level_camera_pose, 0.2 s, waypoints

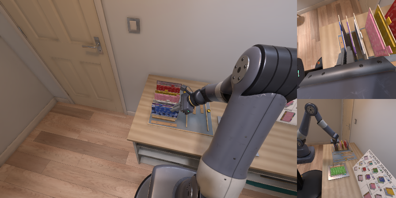R 141 595 418, -63 77 14, 20 -1 98, 5. Base. Camera 731, 0 77 64, 100 0 0
R535649354437577514520499598005 B500500500

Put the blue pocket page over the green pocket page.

R535643354437577514520499598000
